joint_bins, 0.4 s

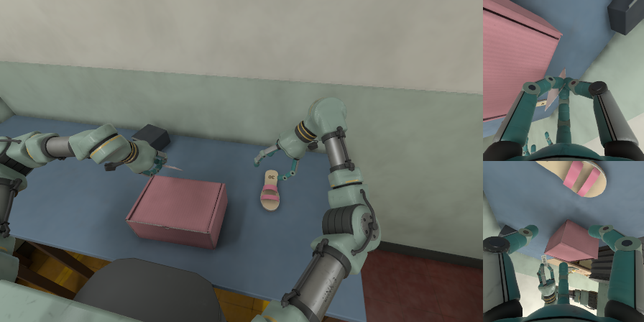R joints 79 33 -47 65 147 -133 -99, 589 -193 189, -7 56 -83, -100 -8 3, 87, tips 0 -52 146, 45 26 146, -44 25 146. L joints 96 42 -80 125 -149 114 102, 520 161 191, 55 -3 -83, 44 86 27, 0, tips 0 7 144, 6 -4 145, -5 -2 144. Torso joints 260. Base. Camera 81 -241 721, 68 19 -71, 23 -97 -4

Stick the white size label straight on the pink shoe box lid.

128 128 128 128 128 128 128 156 128 128 128 128 128 128 128 128 128 132 103 125 146 123 155 160 8 128 132 130 132 126 132 125 126 132 128 128 128 128
